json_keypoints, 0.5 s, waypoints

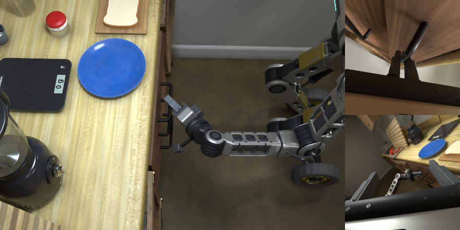R 406 -150 351, 48 88 -7, 79 -46 -41, 110. L 556 183 42, 64 -74 -21, 31 0 95, 10. Camera 453 784 1241, 7 -42 -91, -100 -6 -5
{"right": {"points": [349.0, -255.5, 359.5, 355.2, -120.3, 377.6, 457.4, -180.5, 324.3]}, "left": {"points": [478.7, 271.8, 66.6, 560.6, 183.5, 55.7, 551.3, 183.4, 27.4]}}

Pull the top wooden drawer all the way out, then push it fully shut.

{"right": {"points": [348.3, -255.8, 359.7, 354.4, -120.7, 378.0, 456.7, -180.7, 324.7]}, "left": {"points": [489.3, 270.4, 68.6, 570.5, 182.9, 53.0, 564.4, 182.9, 34.0]}}
